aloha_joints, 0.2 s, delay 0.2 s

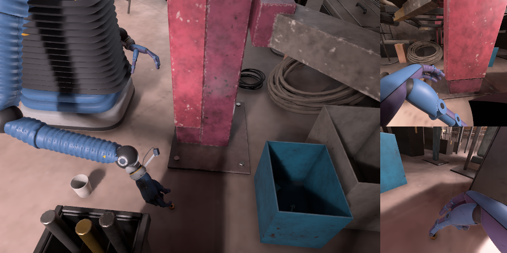R joints 10 26 11 97 -3 -44 94, 613 -606 110, 53 18 -83, 28 -96 -3, 22, tips 16 13 144, 15 66 142, 6 36 80, -9 31 70. L joints -10 23 -24 134 -9 -28 64, 391 49 266, 27 -67 -69, -96 -22 -16, 116, tips 15 27 139, 23 -111 142, 6 -111 142, -11 -112 137. Torso joints 29. Camera 744 -1084 1011, -6 70 -72, 100 9 0
[-0.176, 0.400, -0.413, 2.331, -0.149, -0.481, 1.120, 1.00, 0.015, 0.027, 0.139, 0.023, -0.111, 0.142, 0.006, -0.111, 0.142, -0.011, -0.112, 0.137, 0.168, 0.456, 0.186, 1.697, -0.055, -0.773, 1.647, 0.19, 0.016, 0.013, 0.144, 0.015, 0.066, 0.142, 0.006, 0.036, 0.080, -0.009, 0.031, 0.070, 0.029]

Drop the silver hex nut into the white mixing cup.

[-0.176, 0.400, -0.413, 2.332, -0.149, -0.482, 1.119, 1.00, 0.015, 0.027, 0.139, 0.023, -0.111, 0.142, 0.006, -0.111, 0.142, -0.011, -0.111, 0.137, 0.138, 0.400, 0.208, 1.639, -0.115, -0.678, 1.690, 0.17, 0.015, 0.016, 0.145, 0.015, 0.067, 0.142, 0.007, 0.034, 0.079, -0.009, 0.031, 0.071, 0.029]
